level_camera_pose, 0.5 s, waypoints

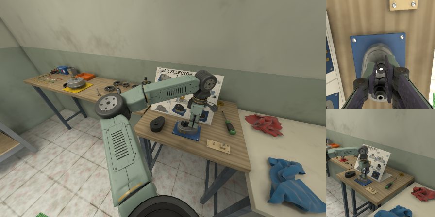R 166 430 413, 0 100 0, -42 0 -91, 14. Base. Camera 1357, 0 62 78, 100 0 0
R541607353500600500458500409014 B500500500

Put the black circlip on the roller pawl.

R542608353500600500458500409029
